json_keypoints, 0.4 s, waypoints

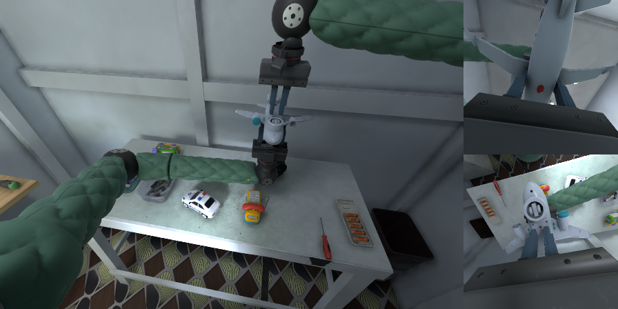R 633 -29 453, 2 2 -100, 1 100 2, 14. L 650 -28 397, 0 0 100, 0 100 0, 51. Base. Head 9 39. Camera 149 13 684, 76 13 -64, 16 -99 0
{"right": {"points": [630.2, -31.6, 573.4, 632.8, -46.2, 453.2, 633.0, -12.7, 453.8]}, "left": {"points": [650.2, -28.4, 277.0, 650.0, 7.6, 396.9, 650.1, -63.7, 397.1]}, "base": [0.0, 0.0, 0.000], "head": [0.164, 0.681]}

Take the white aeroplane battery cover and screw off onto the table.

{"right": {"points": [630.5, -30.3, 556.9, 633.1, -45.0, 436.7, 633.3, -11.5, 437.3]}, "left": {"points": [650.2, -28.7, 277.5, 650.1, 2.1, 397.4, 650.1, -59.2, 397.5]}, "base": [0.0, 0.0, -0.001], "head": [0.171, 0.671]}
